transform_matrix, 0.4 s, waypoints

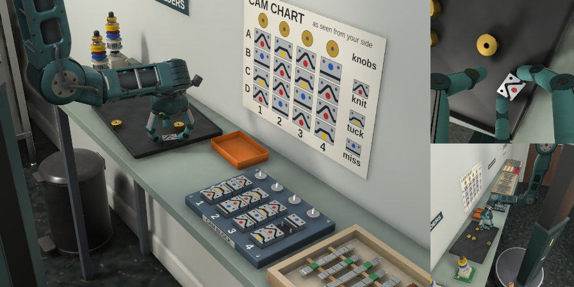R 248 287 24, -8 24 -97, 29 -92 -26, 46, tips 0 -31 152, 27 16 153, -27 16 153. Base. Camera 462 -976 729, -7 86 -50, 100 7 -1
matrix: 0.955 0.286 -0.080 0.248 0.297 -0.924 0.242 0.287 -0.005 -0.255 -0.967 0.024; gripper: 0.046; thumb: 0.000 -0.031 0.152; index: 0.027 0.016 0.153; middle: -0.027 0.016 0.153
base: 0.000 0.000 0.000

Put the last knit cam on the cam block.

matrix: 0.955 0.286 -0.079 0.248 0.297 -0.924 0.242 0.288 -0.003 -0.255 -0.967 0.023; gripper: 0.026; thumb: 0.000 -0.027 0.153; index: 0.023 0.013 0.153; middle: -0.022 0.013 0.153
